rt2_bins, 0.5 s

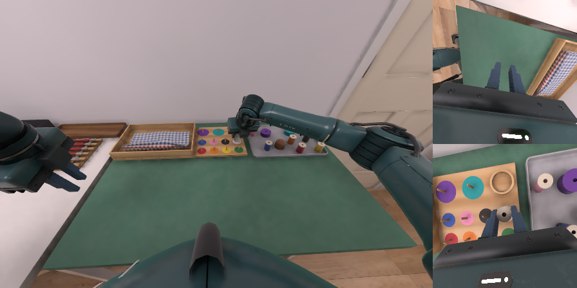R 602 -117 53, 50 4 -87, 10 -100 1, 27. L 317 312 152, 15 0 -99, 99 0 15, 18. Base. Camera 113 -4 437, 75 -3 -66, -4 -100 0

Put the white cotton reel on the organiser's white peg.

0 128 128 121 128 128 128 199 128 128 128 128 128 128 213 128 128 128
